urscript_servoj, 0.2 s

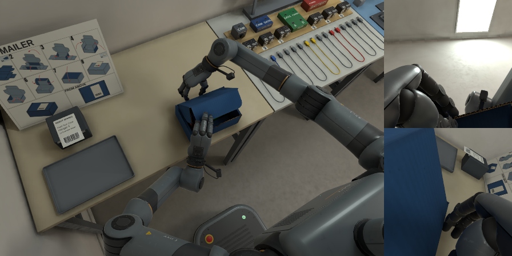R joints 62 20 -41 34 -90 72 112, 657 -13 930, -9 3 -100, 19 98 1, 42, tips 17 17 124, 26 76 125, 6 76 125, -13 40 66. L joints 51 52 -99 93 -97 -82 163, 507 23 1013, 77 -64 -3, -5 -1 -100, 2, tips 14 -37 123, 24 -51 124, 6 -59 127, -14 -43 56. Torso joints 700. Base. Camera 213 315 1791, 34 -26 -90, -49 -87 7
servoj([1.0800, 0.3544, -0.7106, 0.5956, -1.5713, 1.2498, 1.9508]) # right
rq_move(143) # right
set_thumb([0.017, 0.017, 0.124]) # right
set_index([0.026, 0.076, 0.125]) # right
set_middle([0.006, 0.076, 0.125]) # right
set_ring([-0.013, 0.040, 0.066]) # right
servoj([0.8975, 0.9086, -1.7236, 1.6186, -1.6868, -1.4226, 2.8448]) # left
rq_move(251) # left
set_thumb([0.014, -0.037, 0.123]) # left
set_index([0.024, -0.051, 0.124]) # left
set_middle([0.006, -0.059, 0.127]) # left
set_ring([-0.014, -0.043, 0.056]) # left
set_torso([0.700])
set_base([0.000, 0.000, 0.0000])

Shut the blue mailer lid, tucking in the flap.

servoj([1.0756, 0.3796, -0.7106, 0.6552, -1.5680, 1.2675, 1.9964]) # right
rq_move(146) # right
set_thumb([0.021, 0.018, 0.124]) # right
servoj([0.8984, 0.8929, -1.7250, 1.5854, -1.6690, -1.3945, 2.8714]) # left
rq_move(255) # left
set_thumb([0.018, -0.050, 0.119]) # left
set_index([0.023, -0.044, 0.121]) # left
set_middle([0.006, -0.043, 0.120]) # left
set_ring([-0.013, -0.043, 0.056]) # left
